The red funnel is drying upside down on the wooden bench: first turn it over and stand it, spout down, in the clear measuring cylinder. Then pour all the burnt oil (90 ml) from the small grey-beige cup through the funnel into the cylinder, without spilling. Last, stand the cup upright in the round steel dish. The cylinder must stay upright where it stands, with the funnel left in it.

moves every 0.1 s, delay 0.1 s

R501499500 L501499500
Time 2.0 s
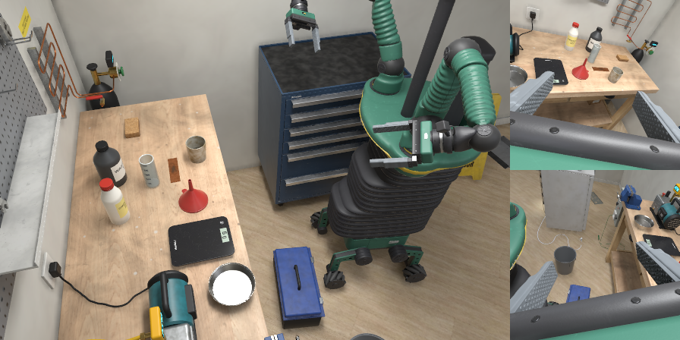C547 R547700599511547412413463469110e617664651 L582692455411536526521483596110e651654513

B498500496
B493501484
B487502469
B481504455
R505497501 L505497501 B476505444
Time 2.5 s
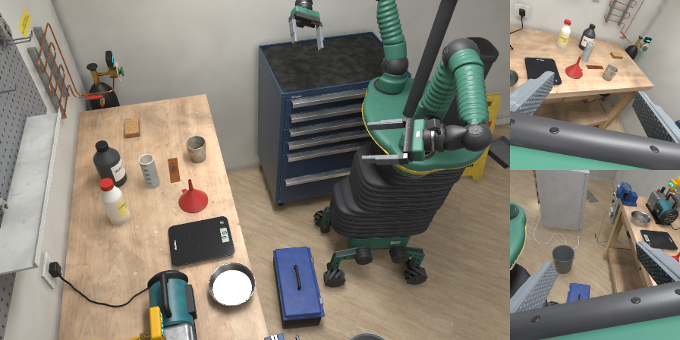C547 R554700608503547412410463477110e630664654 L576692462413536534530483594110e651654514

B472505436
B471505431
B471506430
B472506433
B474505440
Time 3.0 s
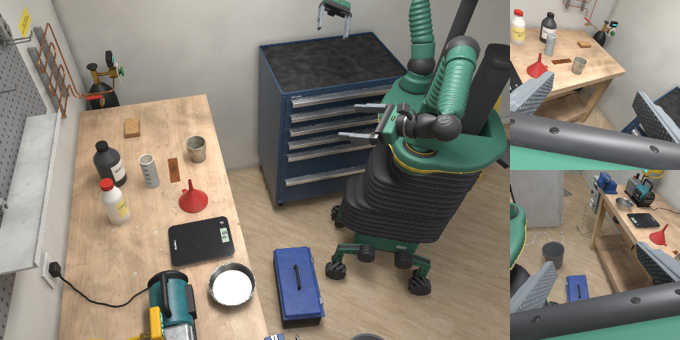C547 R583700633480547414407463501110e667664657 L567692485425536555553483583110e652654516

B479504450
B484503463
B491501477
B497500490
B501501491
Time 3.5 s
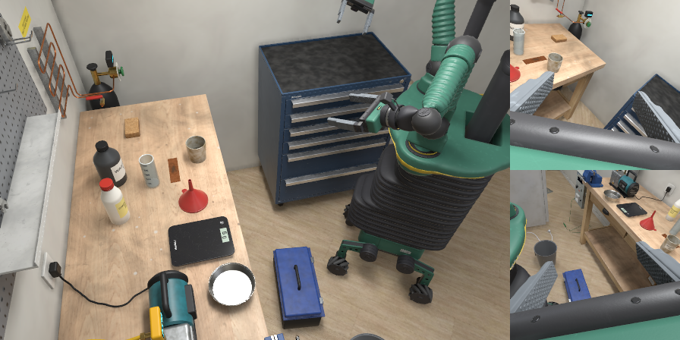C547 R598699640470547417408462512110e684664656 L565692496432536564562483576110e653654517

B502502481
B503504468
B505505456
B506506446
B506507438
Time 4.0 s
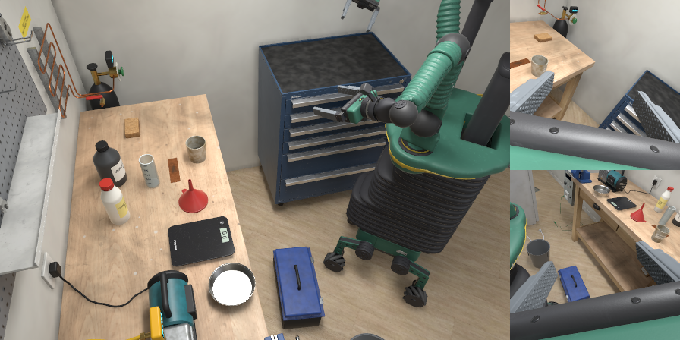C547 R605699650461547421410463522110e691664655 L555692510440536571571483569110e646654520

B507508432
B508508427
B508508425
B507508425
B507507428
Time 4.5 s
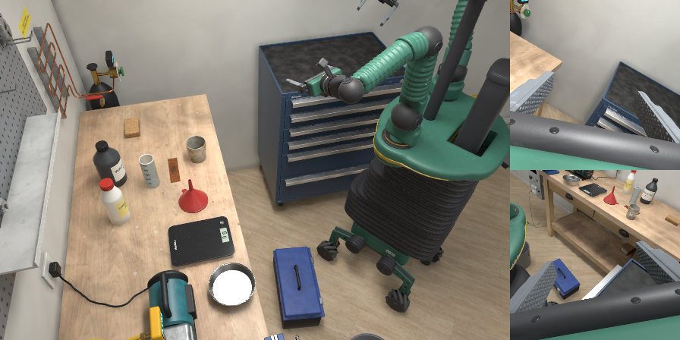C547 R624700667441547435419463546110e708664650 L539692547461536585587483547110e630654531

B507507433
B506506440
B505506449
B504505459
B503503470
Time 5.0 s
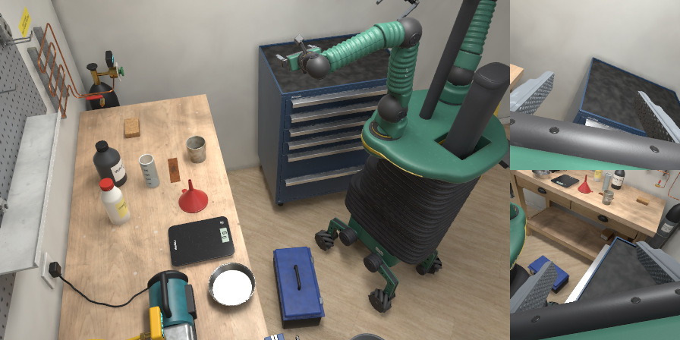C547 R646700679427547451433463564110e725664639 L534692582483536592595483525110e617654546

B502501483
B502503495
B505510500
B510522500
B516534500
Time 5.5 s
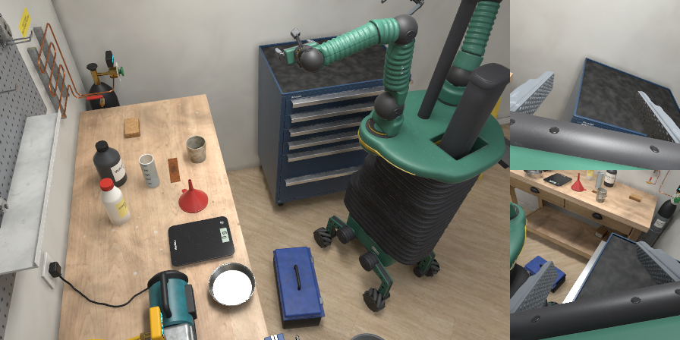C547 R647700680425546453435462566110e721664638 L532691587485536592596484522110e611654548

B521544500
B524550500
B525554499
B525553499
B524549499
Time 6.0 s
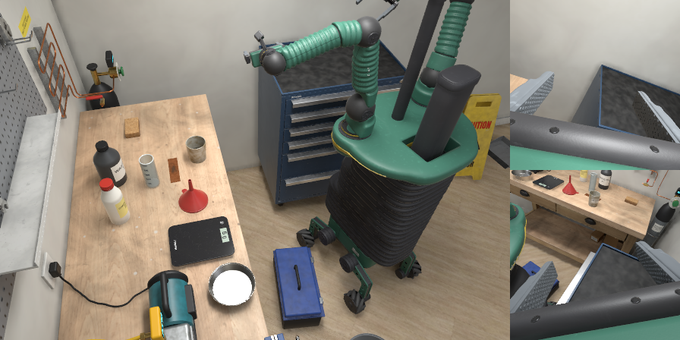C547 R616699676426548453435463566110e697663635 L501692583486536592596483522110e586654545

B521542500
B516533500
B511521500
B505509500
hold
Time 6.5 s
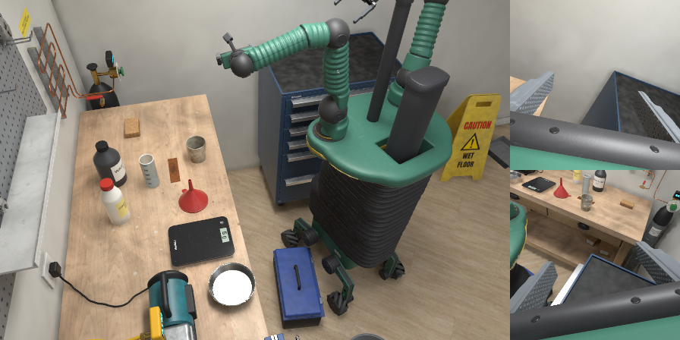C547 R595699674426548453435463566110e675664633 L479693582486536592596482521110e565654544

hold
hold
hold
hold
hold
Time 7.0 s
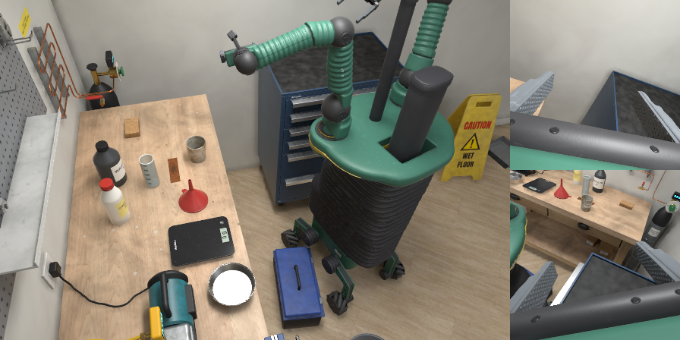C547 R598700675425547453435463566110e675664633 L482692583486536592596483521110e564654544

hold
hold
hold
hold
L497506490498497499460
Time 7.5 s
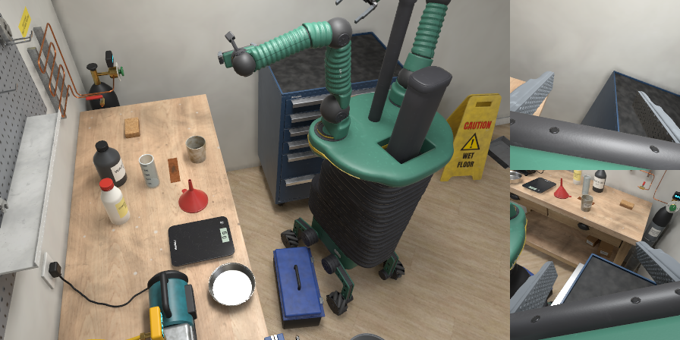C547 R597700675425547453435463566110e674664633 L482692582486536592596483521110e564654544

L492514479495494497500
L487524467492491495500
L483532460490489495500
L481536457489488495500
L481537457489488494500
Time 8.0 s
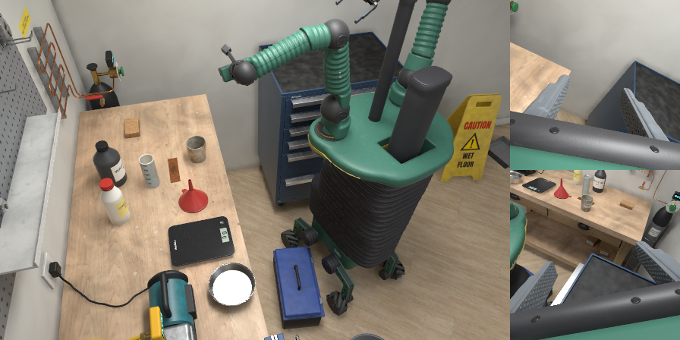C547 R597699675425547453435463566110e674664633 L475704568476548584591480537070e562655542

L482537457489488494500
L482536457489488495500
L482534456490489495500
L483533455490489495500
L483533454490489495500
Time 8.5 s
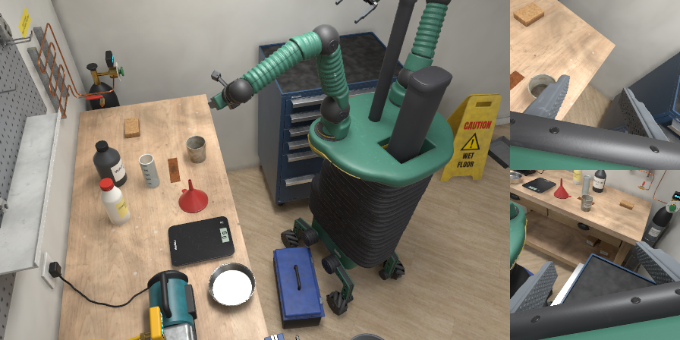C547 R597700675425547453435463566110e674664633 L465726542466567566577480560070e552658537

L483532453490490495500
L483531452491490496500
L483530452491490496500
L483529452491489496500
L483528452490489496500
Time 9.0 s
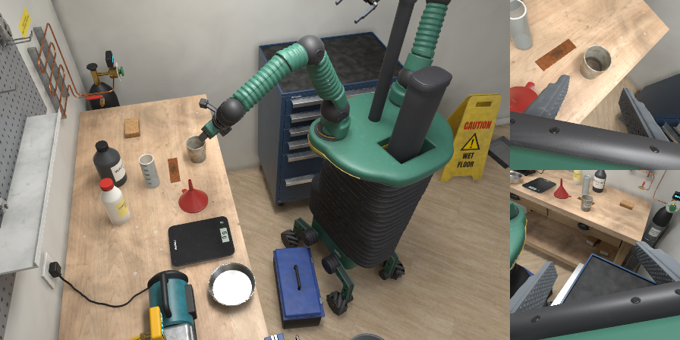C547 R597699675425547453435463566110e674664633 L455743517462579548563484576070e540664530

L483528452489489495500
L483528452489488495500
L485528456489487495500e481515493
L487526461488487495500e484513497
L491518474489489495500
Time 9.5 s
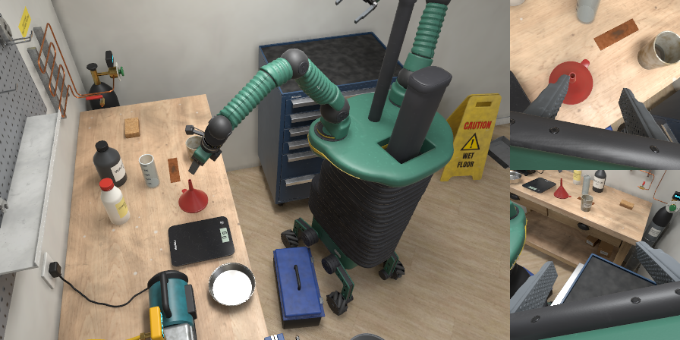C547 R597699675425547453435463566110e674664633 L447759493464590523544495590070e529672525

L496510488492491497500
L500503497496495499500
L501499500
hold
hold
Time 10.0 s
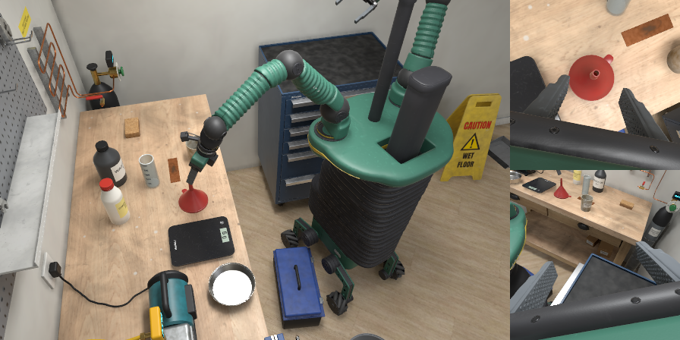C547 R597699675425547453435463566110e674664633 L446762490465593514537500593070e527673527

hold
hold
L502498500
L503497500
hold
hold
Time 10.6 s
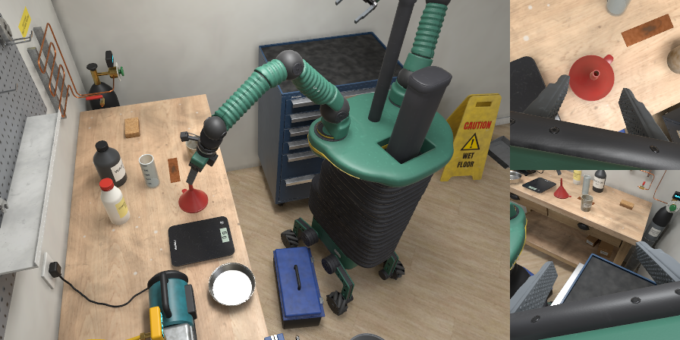C547 R597699675425547453435463566110e674664633 L446762490465593514537500593070e527673528

L501498499
hold
L500503500500500500470
L497512503
L493523505
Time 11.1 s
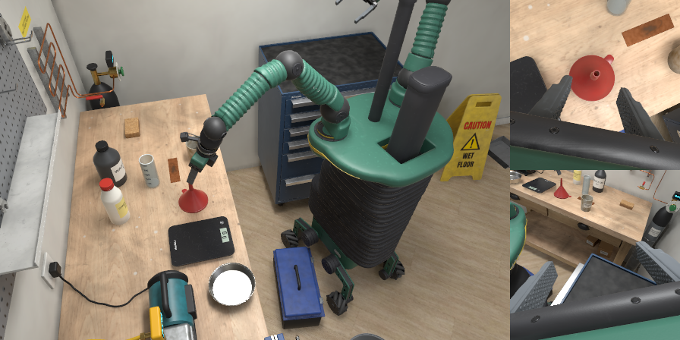C547 R597699675425547453435463566110e674664633 L445764490465593514537500593049e526674527

L489530506
L488532505
L490528504
L493521503
L496513502
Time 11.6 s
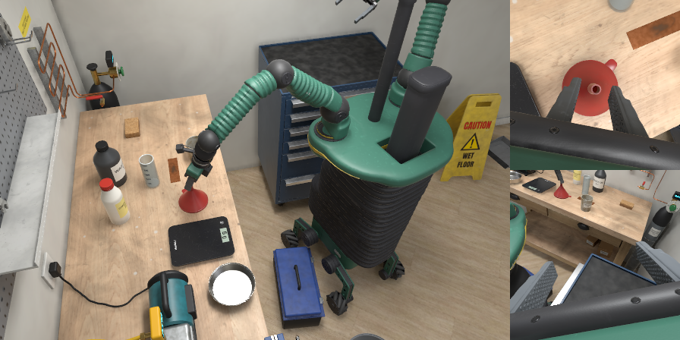C547 R597699675425547453435463566110e674664633 L439780493466593514537500593040e518682526

L499506501
L501501501
hold
hold
hold
L501499499500500500472
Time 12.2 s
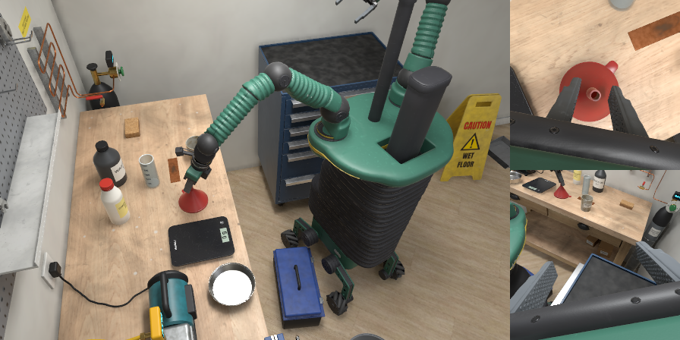C547 R597699675425547453435463566110e674664633 L438782493465593514537500593040e518682526

hold
hold
hold
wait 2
L502497500500500500493
L502497500500500500504
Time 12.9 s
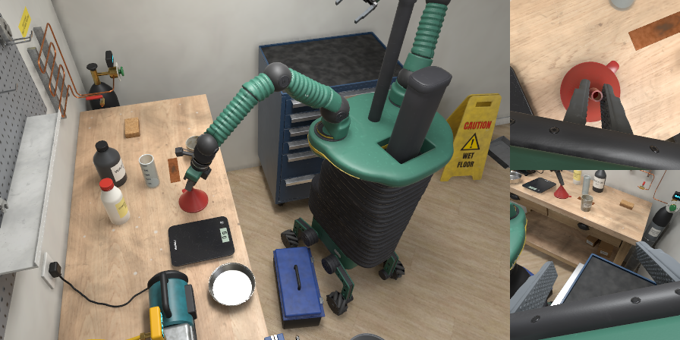C547 R597699675425547453435463566110e674664633 L438782493465593514537500593017e518683526

L501498500
hold
hold
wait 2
R502499499500500500460 L503487501
R502499499500500500460 L505476503
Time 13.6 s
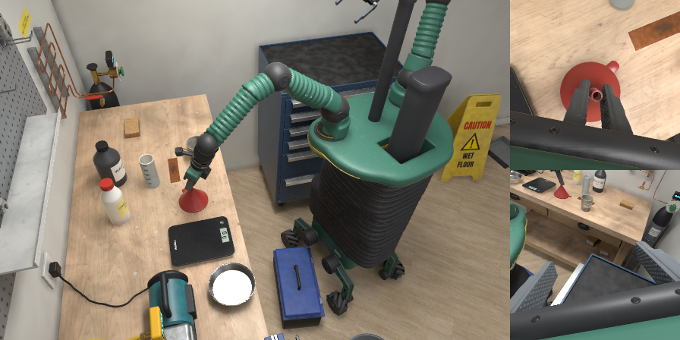C547 R597699675425547453435463566110e674664633 L438782493466593514537500593017e518682526

R502499500500500500460 L510468510503503502500
R502499500500500500460 L515465516506507504500
R503498500500500500470 L518465520509510505500
R501499498 L520468524511512506500
R493503492497499500500 L522470528513513507500
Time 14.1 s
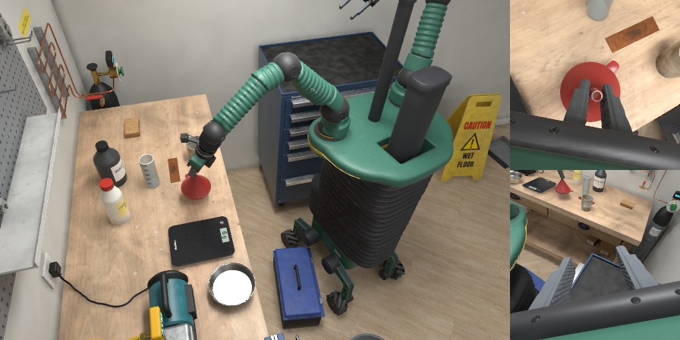C547 R597699675426548453435463566050e674664633 L444766501462589526546494588017e528672526

R483507486492498501500 L524471531513513507500
R474511481488498501500 L525472534512514507500
R470514478487497500500 L527473537512514507500
R468514476486497500500 L528474539513513506500
R468514475485497500500 L529475540513513506500
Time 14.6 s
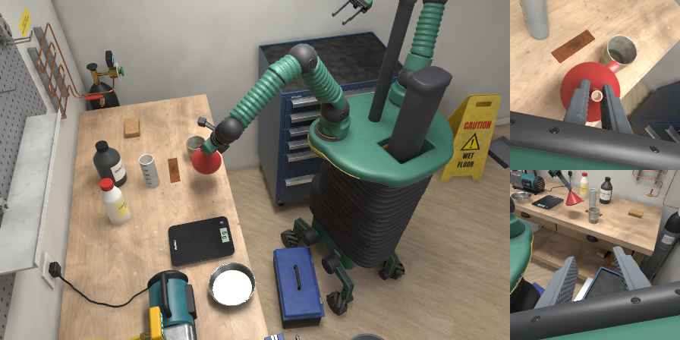C547 R585705666428538442432475569051e671666639 L457752519460575552567485573017e540665527

R468514475485497500500 L529475542512514507500
R468514476486498500500 L530476543512513507500
R468514476486498500500 L529477545513513507500
R468514476486497500500 L529478546513514507500
R468514476485497501500 L529478546512514506500
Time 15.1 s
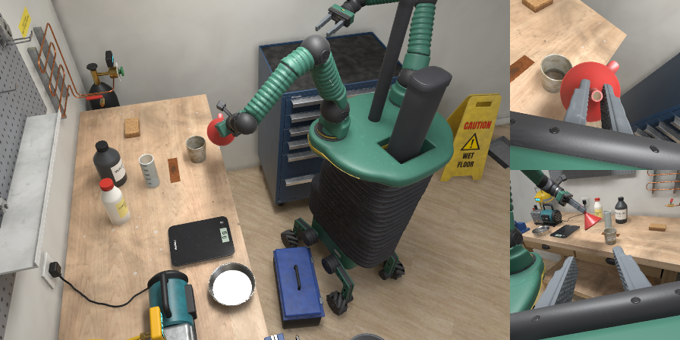C547 R567713652432521430428494569051e665674650 L471740542466557575583481552017e548660531

R468514477485498500500 L528479546512513506500
R468514477486498500500 L527480546513513507500
R468514476486498500500 L527481545513514507500
R468513476485498500500 L527482544512514507500
R468513477485498500500 L526482543512513507500
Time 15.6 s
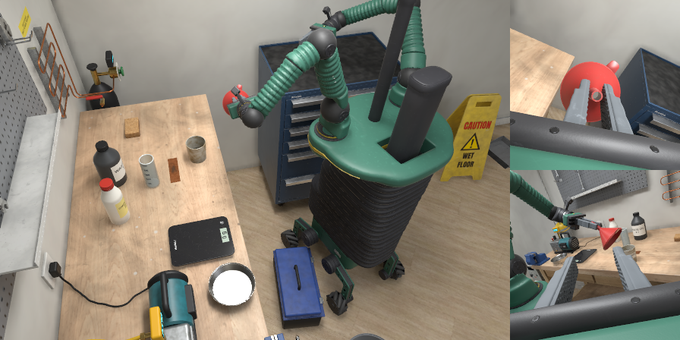C547 R551721641436503423424511564051e656684660 L483731564479538590594483529017e551658534

R467514478486497500500 L525482543513513507500
R467514478486498500500 L525484541513513507500
R467514478486498500500 L525485539512513507500e494502500
R469513479486498501500 L525486536511513506500
R475510482488498500500 L521488528510510505500
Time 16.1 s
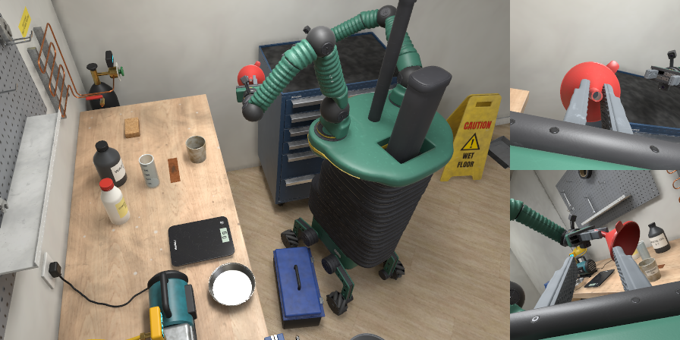C547 R531730627441480422420529553051e636706668 L497723589500514599600494501017e550658537

R482507487492499500500 L516491519507507504500
R491503494496500500500 L509494509504504503500
hold
hold
hold
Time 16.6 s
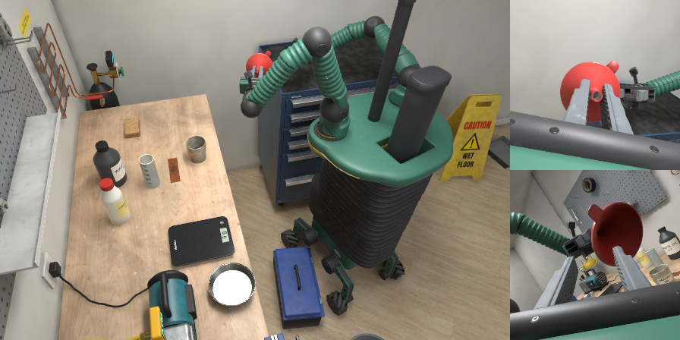C547 R524733623442471423419535548051e631712668 L501720596508506599600499492017e549659537

hold
hold
R502498499
R503497499
L502498500
hold
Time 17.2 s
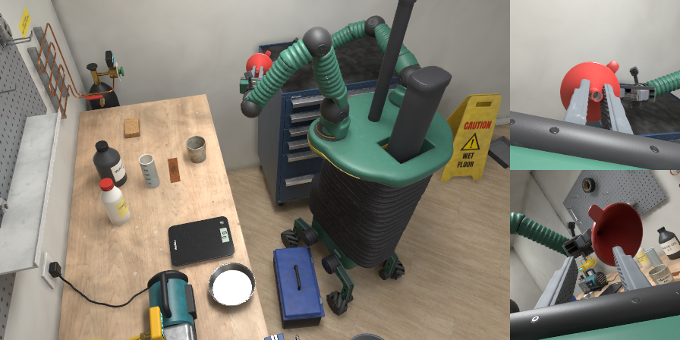C547 R524732623442472424419535548051e631712668 L502720596508506599600499492017e549659537

hold
hold
R496495493500500500482
R491491485
R486489478
R483488475
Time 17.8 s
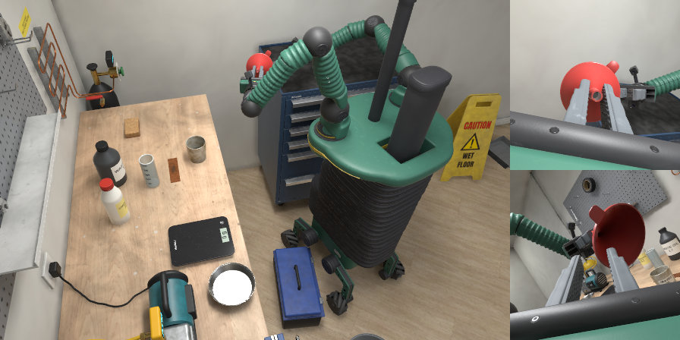C547 R521730619442472423419535548033e628711667 L502720596508506599600499492017e549659537

R483489476
R486490480
R491493486
R495495490
R498496495
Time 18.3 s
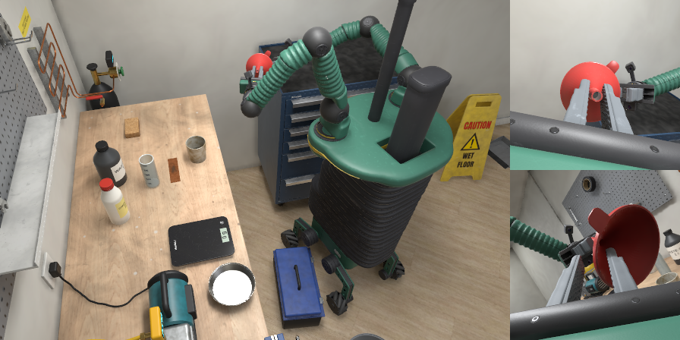C547 R513726608442472423419535548033e623710664 L501720596508506599600499492017e549659537

hold
hold
hold
R502499500500500501468
hold
hold
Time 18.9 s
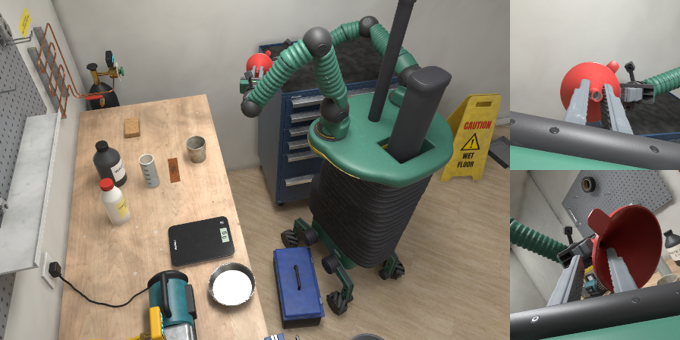C547 R513726608442471424419534548019e622711664 L502720596508506599600499492017e549659537

hold
hold
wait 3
L501499499500500500540
Re501505502 L501499498500500500540
R502498499e506517508 L501498498500500500540
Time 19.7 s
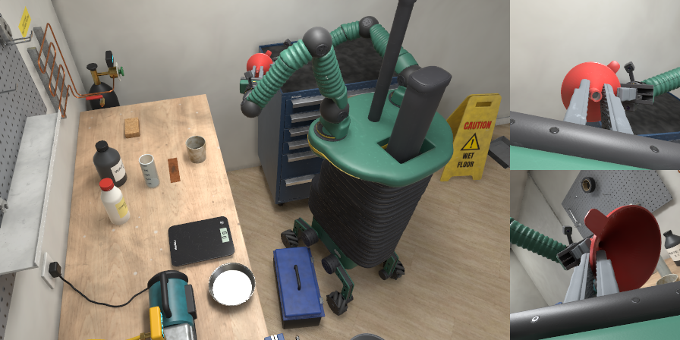C547 R513726608442471424419534548007e623711664 L502720596509506599600499491028e548659537

Re511527512 L502498499500500500535
Re512532512
Re511535510
Re508535507
Re505532505
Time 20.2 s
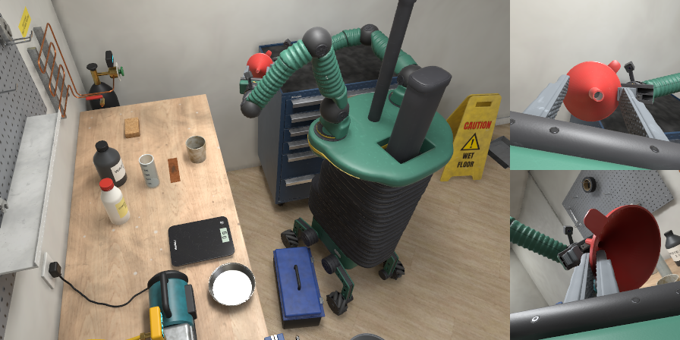C547 R513726608442471424419534548007e628728669 L502720596509506599600499491070e548659537

R502499501e504526502 L501498497e499500500
R502500503e502515501 L501498492e498500497
R502502504502499500500 L500498489498501502500
R501503504508498502500 L499499487495504505500
R500504503513497503500 L499500487493507509500
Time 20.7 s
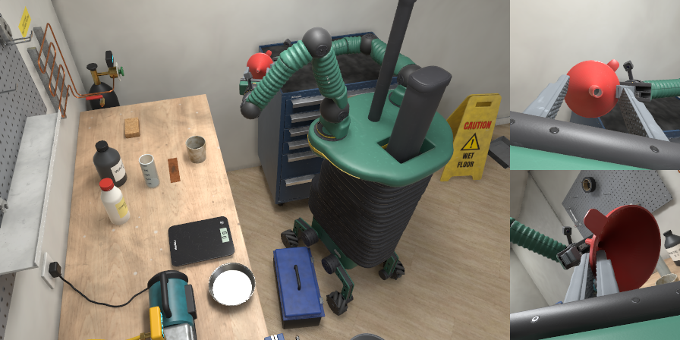C547 R513727609443473422419533548007e629733670 L501720592510508599600501490070e548659536

R499506503516496503500 L499501489491509511500
R499507502518495504500 L499501491489510512500
R498506501518495504500 L498500492489510513500
R497506500518496504500 L497500494489509513500
R496507499518496504500 L497501496489509512500
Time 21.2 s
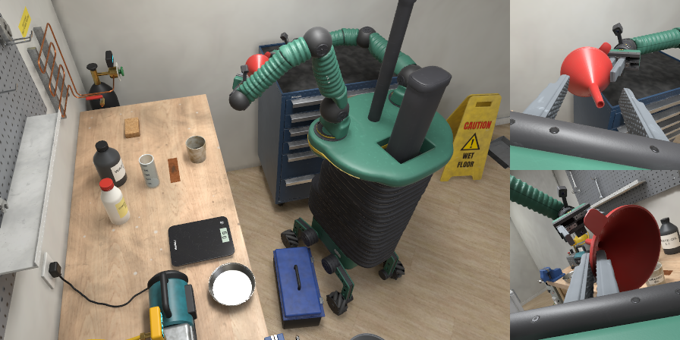C547 R511731611451494413413512548007e622721666 L499721587522529593594518472070e549658538

R495507499518496504500 L496500498489510512500
R494507498518495504500 L494500499489510513500
R494507497519495504500 L494500499489509513500
R494506497519496504500 L494499500489509513500
R493506496518496504500 L494498501489510513500
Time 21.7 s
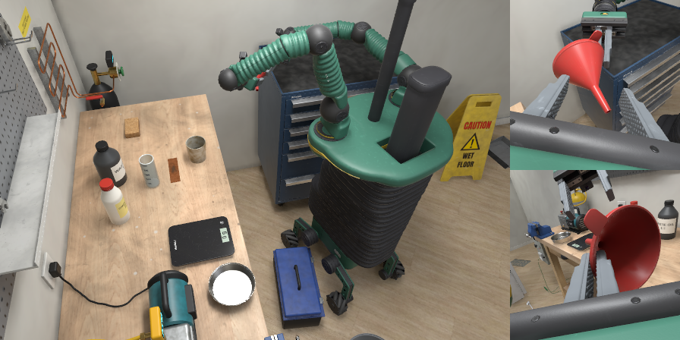C547 R508736610458521412409489541007e613713658 L496722586528553580582530451070e550658541

R493507496518496504500 L494498501489510512500
R492507496518496504500 L493499502489509512500
R491506496518496504500 L493499502489509513500
R492506495518495504500 L493498502489510513500
R492506495519495504500 L494498501489510513500
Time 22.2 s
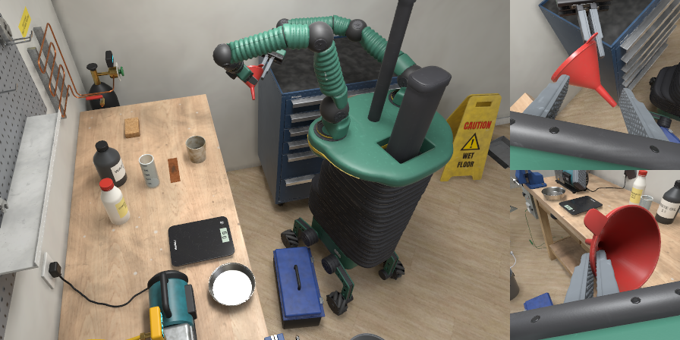C547 R503740608462543418408473529007e607707651 L492722587527573563566534433070e551657543

R491506496519496504500 L494498501490509513500
R491505496518496505500 L494498501489509512500
R492504496518496505500 L494499500489509512500
R492505496518496504500 L495500500489510513500
R492505496518496504500 L496500500489510513500
